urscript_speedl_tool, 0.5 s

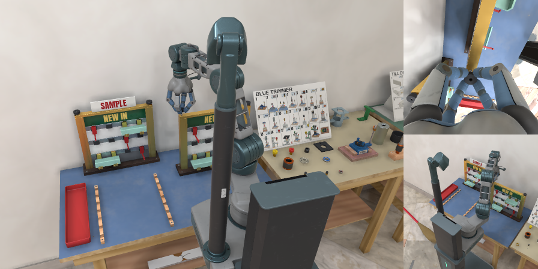R -81 734 1322, 1 100 0, -23 0 -97, 21, tips 0 -20 156, 20 0 156, 0 20 157, -20 0 156. Base. Camera 1096, 1 55 83, 100 -2 0

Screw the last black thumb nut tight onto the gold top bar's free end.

speedl(in_tool([0.002, -0.002, 0.022, 0.00, 0.00, 0.00]), a=5)
rq_move(245)
set_thumb([0.000, 0.000, 0.000])
set_index([0.000, 0.000, 0.000])
set_middle([0.000, 0.000, 0.000])
set_ring([0.000, 0.000, 0.000])
set_base([0.000, 0.000, 0.000])
